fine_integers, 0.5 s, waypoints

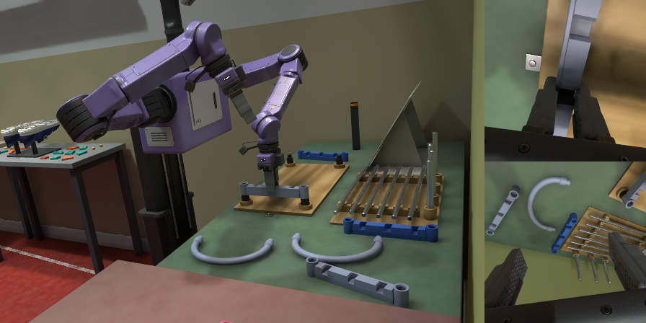R 425 -277 369, 32 22 -92, -56 83 1, 94. L 346 -2 69, 0 0 -100, 0 100 0, 22. Base. Camera 909 -1212 543, -46 84 -27, 89 45 -12
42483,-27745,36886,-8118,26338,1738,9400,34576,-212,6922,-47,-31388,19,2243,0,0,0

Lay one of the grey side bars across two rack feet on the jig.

42555,-27761,36867,-8119,26344,1741,9400,34580,-218,6954,-44,-31387,16,3942,-22,0,5
